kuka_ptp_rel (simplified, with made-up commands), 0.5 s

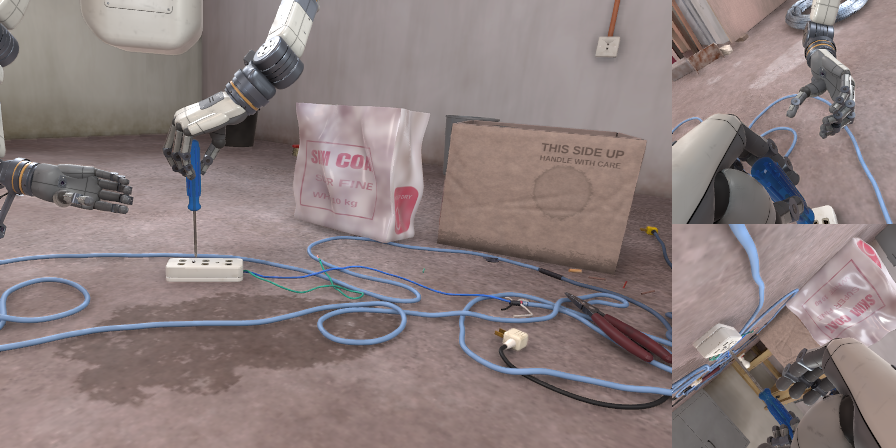R joints 26 20 -79 31 -5 66 -73, 391 -25 122, 74 67 3, -64 72 -28, 50, tips 15 14 124, 21 79 125, 4 79 125, -12 80 122, -27 82 109. L joints 72 31 -119 52 -22 56 89, 429 121 197, -28 -13 -95, -14 99 -9, 10, tips 15 -34 123, 21 -58 126, 3 -61 124, -13 -52 122, -28 -55 109. Torso joints 15. Camera 1246 157 329, -93 25 -26, 24 97 7

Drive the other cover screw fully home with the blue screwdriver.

R: PTP_REL {A1 0.00, A2 -0.07, A3 0.00, A4 -0.10, A5 -0.01, A6 0.04, A7 0.00}
R: GRIP(49.9)
L: PTP_REL {A1 5.27, A2 15.91, A3 -8.85, A4 39.02, A5 6.15, A6 -58.23, A7 26.85}
L: GRIP(0.5)
